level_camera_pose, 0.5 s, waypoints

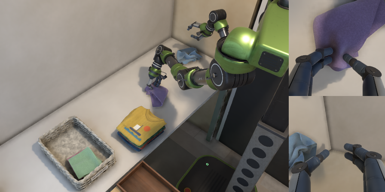R 313 968 1524, -62 51 60, -37 -86 35, 33, tips 0 -26 146, 12 24 147, -12 24 147. L 72 1189 1250, 0 100 0, -69 0 -72, 23, tips 0 22 145, 12 -17 146, -12 -18 146. Base. Camera 2050, 1 72 70, 100 -1 0
R578742631438551560463414535033t500500500i500500500m500500500 L518797562500600500431500428023t500500500i500500500m500500500 B500500500

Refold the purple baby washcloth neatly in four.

L516788564500600500431500428037t500505500i500491500m500490500
